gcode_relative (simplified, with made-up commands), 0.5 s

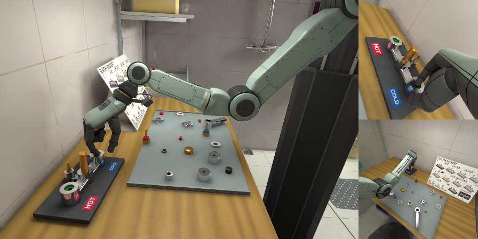R 619 -431 71, 5 -2 -100, 97 -24 6, 13, tips 20 33 149, 21 76 149, 8 52 89, -14 49 79. Base. Camera 896 143 456, -67 -62 -41, -69 72 5

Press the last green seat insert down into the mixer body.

G91 G1 X1.1 Y-1.0 Z27.3 A0.0 B0.0 C0.0 S16.7
M100 (index) -0.1 3.6 1.0
